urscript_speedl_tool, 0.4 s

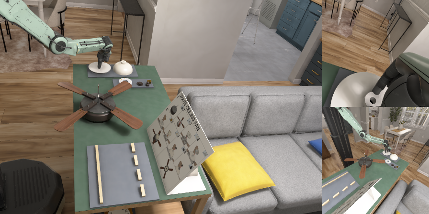R -265 964 1662, -14 99 -1, 1 1 100, 12, tips 19 35 149, 20 82 150, 8 52 79, -14 49 71. Base. Camera 1014, 10 60 79, 99 -16 0

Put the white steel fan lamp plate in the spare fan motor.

speedl(in_tool([0.008, 0.000, -0.054, 0.00, 0.00, 0.00]), a=5)
rq_move(255)
set_thumb([0.000, 0.000, 0.000])
set_index([-0.001, -0.003, -0.001])
set_middle([0.000, 0.003, -0.006])
set_ring([0.000, 0.004, -0.005])
set_base([0.000, 0.000, 0.000])
